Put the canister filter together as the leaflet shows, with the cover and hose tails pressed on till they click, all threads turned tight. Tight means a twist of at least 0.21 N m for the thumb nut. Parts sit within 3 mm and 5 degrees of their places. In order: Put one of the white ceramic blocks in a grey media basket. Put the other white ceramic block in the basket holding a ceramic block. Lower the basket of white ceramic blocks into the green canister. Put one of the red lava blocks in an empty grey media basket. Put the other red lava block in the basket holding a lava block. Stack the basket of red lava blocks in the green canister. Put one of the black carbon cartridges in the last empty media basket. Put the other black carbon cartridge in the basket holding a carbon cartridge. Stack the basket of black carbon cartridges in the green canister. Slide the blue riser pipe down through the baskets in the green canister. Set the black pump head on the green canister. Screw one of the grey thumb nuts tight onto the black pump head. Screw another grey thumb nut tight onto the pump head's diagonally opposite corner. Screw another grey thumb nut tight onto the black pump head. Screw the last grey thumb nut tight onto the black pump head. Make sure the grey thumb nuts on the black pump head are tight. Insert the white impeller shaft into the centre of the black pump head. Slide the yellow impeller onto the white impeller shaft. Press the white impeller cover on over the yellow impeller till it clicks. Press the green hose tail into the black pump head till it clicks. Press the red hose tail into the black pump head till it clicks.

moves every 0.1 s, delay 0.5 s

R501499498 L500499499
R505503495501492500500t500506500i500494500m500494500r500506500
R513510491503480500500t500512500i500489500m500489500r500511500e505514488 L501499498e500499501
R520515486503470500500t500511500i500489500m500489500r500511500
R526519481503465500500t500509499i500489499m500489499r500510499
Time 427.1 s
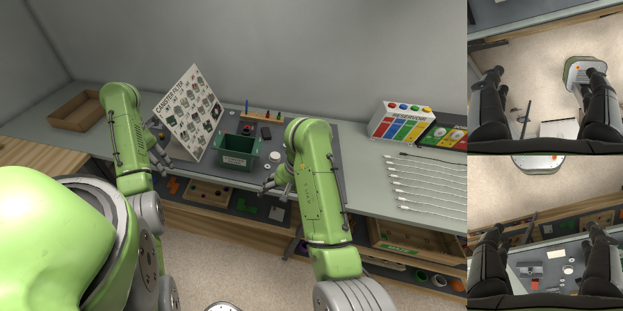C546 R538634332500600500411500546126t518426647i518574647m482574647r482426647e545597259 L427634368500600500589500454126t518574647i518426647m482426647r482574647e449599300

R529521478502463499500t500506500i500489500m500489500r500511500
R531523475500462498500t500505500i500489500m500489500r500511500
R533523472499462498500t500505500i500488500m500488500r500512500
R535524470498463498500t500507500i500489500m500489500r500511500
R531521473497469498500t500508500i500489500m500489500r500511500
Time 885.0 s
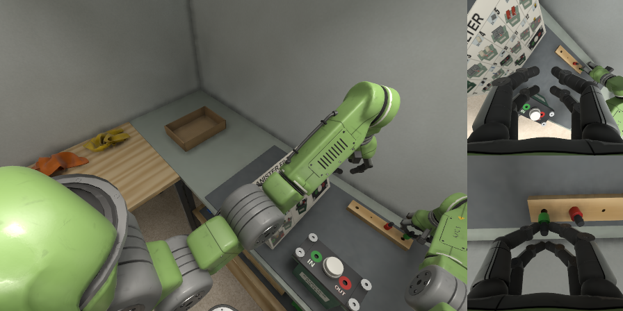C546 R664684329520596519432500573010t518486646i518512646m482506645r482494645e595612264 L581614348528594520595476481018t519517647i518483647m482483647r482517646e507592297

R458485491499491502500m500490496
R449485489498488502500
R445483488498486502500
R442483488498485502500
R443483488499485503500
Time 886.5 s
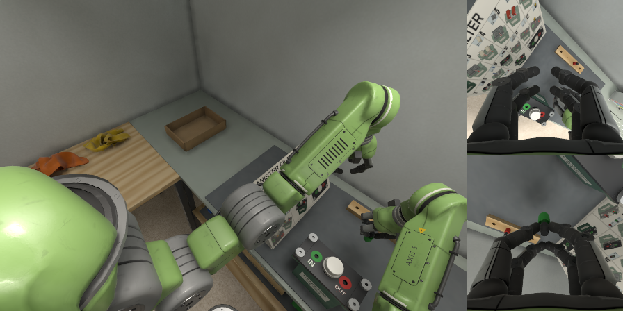C546 R601652316503597523402498520009t518487646i518512646m482506646r482494646e562621243 L581614348528594520595476481018t519517647i518483647m482483647r482517646e507592298

R458499487502473500500
R471502490502480500500
R484502495501489500500
R494501498
hold
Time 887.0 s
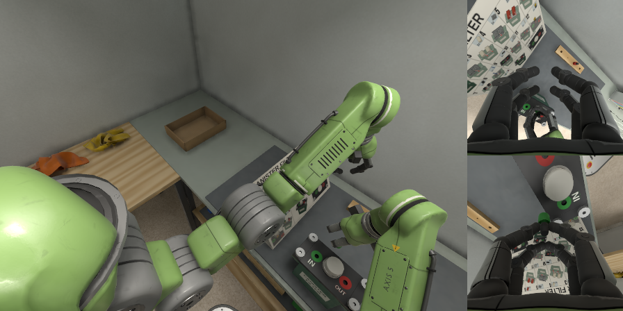C546 R572646309492597524405499470009t518487646i518512646m482506646r482494646e552619231 L581614348528594520595476481018t519517647i518483647m482483647r482517646e507592298

R499500499500500501500
hold
hold
hold
hold
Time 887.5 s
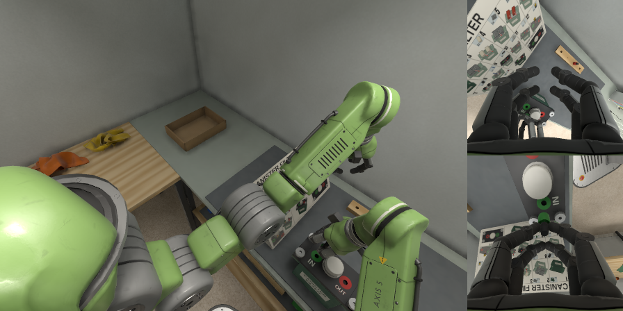C546 R561646306486596524415501448009t518487646i518512646m482506646r482494646e549619225 L581614348528594520595476481018t519517647i518483647m482483647r482517646e507592298

R499500500
hold
R500500500
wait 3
R499509499499500500500
R499519499
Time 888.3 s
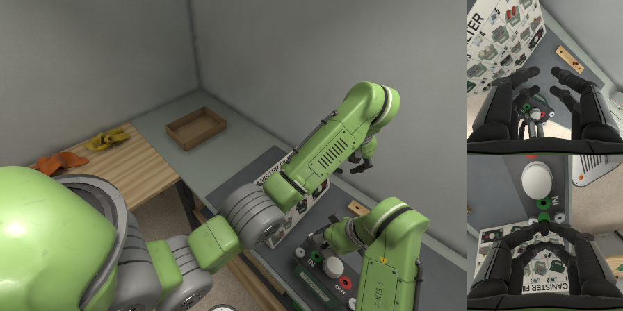C546 R561646306486596524415500448009t518487646i518512646m482506646r482494646e549619225 L581614348528594520595476481018t519517647i518483647m482483647r482517646e507592298

R499521500
R500517500500500501500
R500515499
R499513499
R498510499
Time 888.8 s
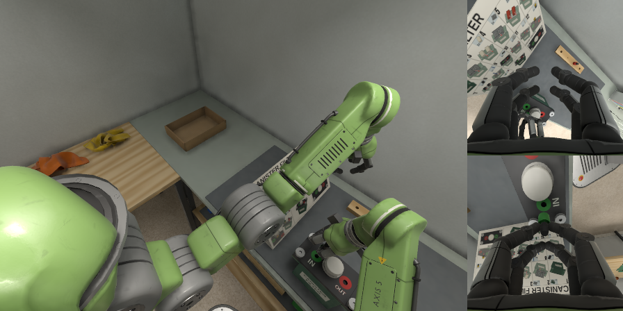C546 R561649306485596523415499448009t518487646i518512646m482506646r482494646e549620225 L581614348528594520595476481018t519517647i518483647m482483647r482517646e507592298

R499507499
R499506499
R499505500
R499504500
R499501499
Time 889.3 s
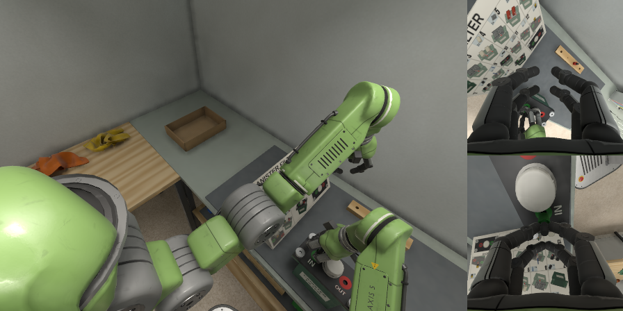C546 R561658306484596522415498448009t518487646i518512646m482506646r482494646e549625223 L581614348528594520595476481018t519517647i518483647m482483647r482517646e507592298

hold
hold
R499503500t500513495i500481491m500484491r500516491
R499507499t500527485i500462475m500465475r500535475
R499510499t500540470i500448452m500451451r500549451
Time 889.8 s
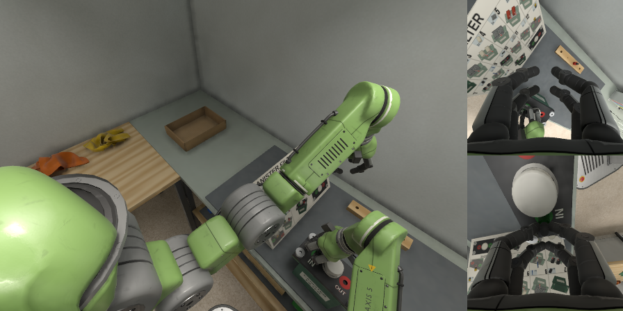C546 R561661306484596522415498448009t518486646i518512646m482506646r482494646e548626223 L581614348528594520595476481018t519517647i518483647m482483647r482517646e507592298

R499513499t500543465i500446443m500449443r500551443
R500515499i500445443
R499518499
R499521499i500445445
R499523498
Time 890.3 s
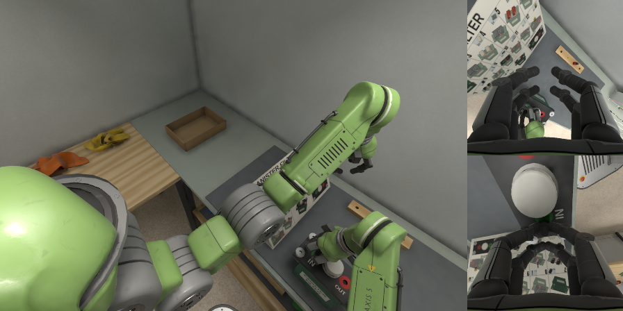C546 R562662306485596523415499448007t518488645i518511646m482505645r482495645e549627223 L581614349528594520595476481018t519517647i518483647m482483647r482517646e508592298

R499523498t501541468i500444448
R500500501
L501501502
hold
Rt500539470i500443446
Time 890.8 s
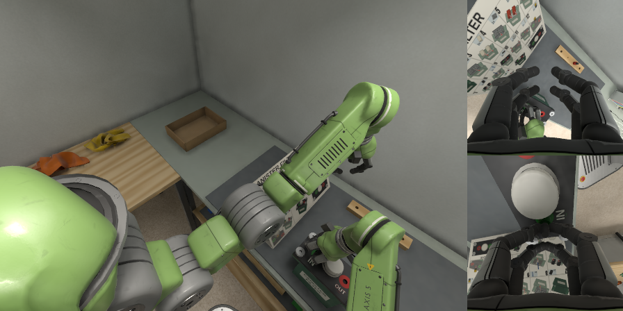C546 R562663307485596523415499448008t518489643i518513643m482504644r482496644e549627224 L581614349528594520595476481018t519517647i518483647m482483647r482517646e508592299

hold
R499501500
R499499500
R499496500
R499495500
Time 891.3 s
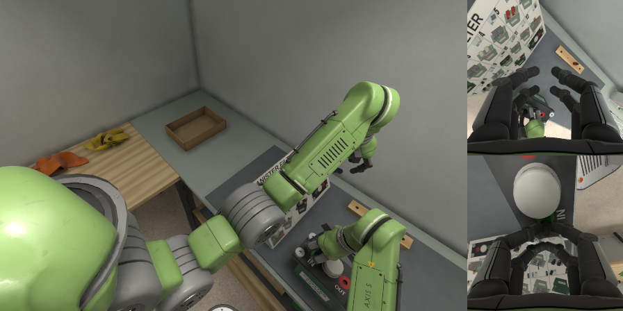C546 R562662307484596521415497448007t519490643i518514644m482504644r482496644e549626224 L581614349528594520595476481018t519517647i518483647m482483647r482517646e507592298

Ri500443444
hold
hold
Rt500533478i500448458m500455458r500545458
Rt500514494i500476489m500479488r500522488
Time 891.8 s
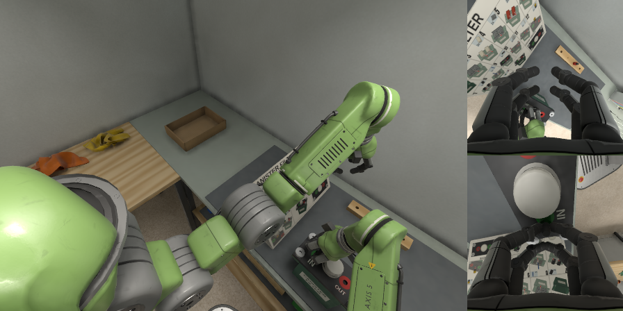C546 R562662306483596521415497448007t518490643i518514645m482504644r482496644e549626224 L581614348528594520595476481018t519517647i518483647m482483647r482517646e507592298

Rt500499500i500501500m500500501r500500501
Rm500501500r500499500
Rt500499499i500503499m500501499r500499499
Rt500498499i500502499m500501499r500499499
Rt500497499i500503499m500502499r500498499
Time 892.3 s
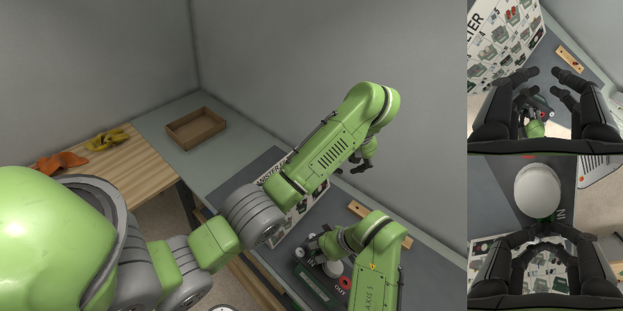C546 R562662306483596522415497448007t519490644i518514645m482504644r482495645e548627223 L581614348528594520595476481018t519517647i518483647m482483647r482517646e507592298

Ri500502500
Rt500496502i500502501m500509501r500491501
Rt500496503m500510502r500490502
R499499499i500501502m500509502r500491502
R499493499t500498502r500495501
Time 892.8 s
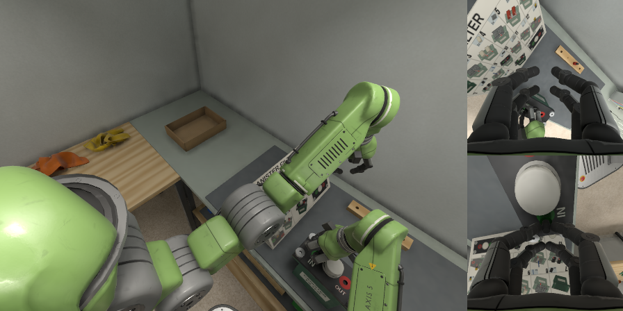C546 R562661307484596523415498448013t519487643i518517645m482507645r482492645e549626223 L581614348528594520595476481018t519517647i518483647m482483647r482517646e507592298

R499484499t500498501m500503500
R499476499
R499471499500501500500i500501500m500502500r500498500
R503473501499504500500t500499500
R510480504498508501500r500499500
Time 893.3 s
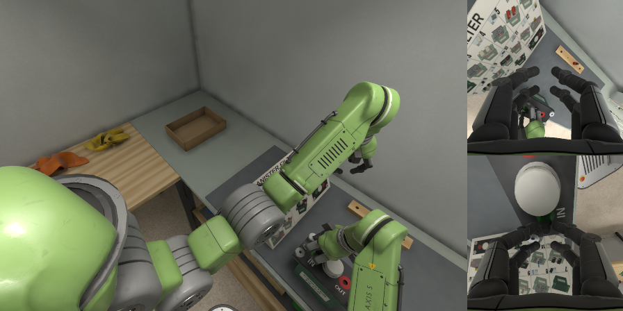C546 R562661307484596522415498448021t519482646i518520646m482517646r482482647e549626223 L581614348528594520595476481018t519517647i518483647m482483647r482517646e507592298

R522490508498516501500
R533499512497523502500
R543505516497528502500
R550507519497530501500
R552509520498529500500
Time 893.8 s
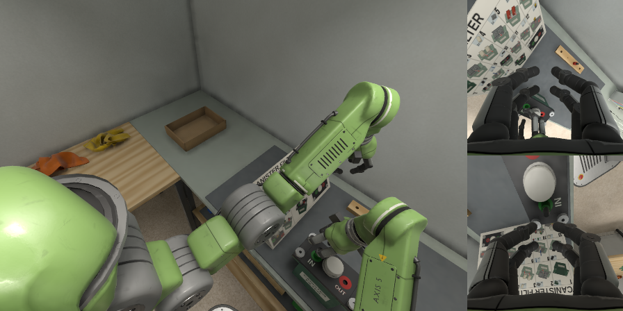C546 R563648307485596523413498451024t519480646i518520647m482520646r482480647e550621226 L581614348528594520595476481018t519517647i518483647m482483647r482517646e507592298

R552511520499527500500
R552513519500524499500
R552513519500521497500
R551514520500520497500
R551515520501519497500
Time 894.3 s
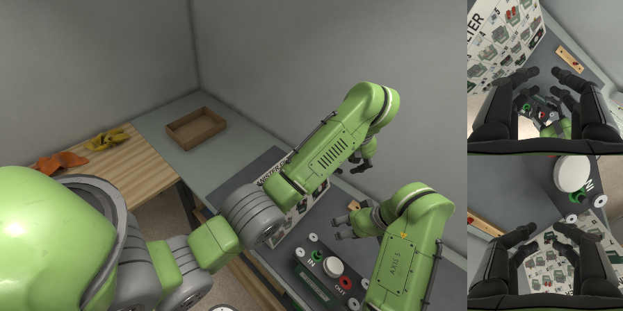C546 R585649315492597522400493496025t519480646i518521647m482520646r482480647e556621238 L581614348528594520595476481018t519517647i518483647m482483647r482517646e507592298

R551515520502518497500
R551515520502518496500
R551516520502517496500
R551516520502516496500
R549515520502514495500
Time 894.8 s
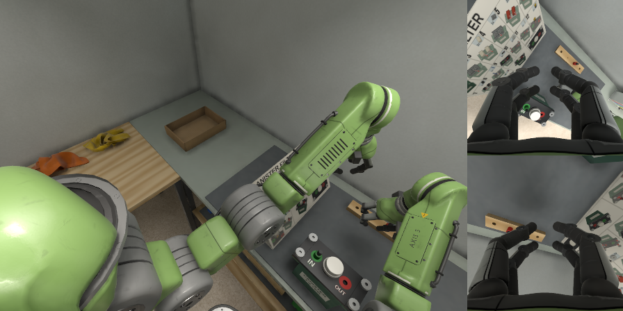C546 R614657326503598521407494538025t519480646i518521647m482520646r482480647e569622252 L581614348528594520595476481018t519517647i518483647m482483647r482517646e507592298

R546514519503513495500
R536512515503509496500
R525509511502506497500
R512504506
R502500502
